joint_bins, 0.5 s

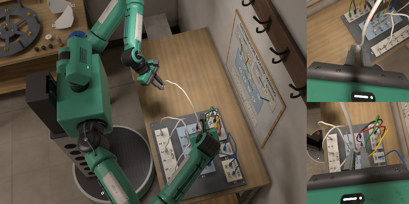R joints 102 68 -82 106 126 -80 -54, 532 -275 277, 5 61 -79, 99 6 11, 13. L joints 128 27 -93 135 87 -70 75, 407 -8 278, 51 -30 -80, -59 -80 -8, 13. Torso joints 605. Base. Camera 351 -818 1542, 0 50 -87, 98 -16 -9

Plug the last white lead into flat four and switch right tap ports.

126 141 130 132 135 132 130 0 130 103 128 121 114 127 158 0 128 128 128 128
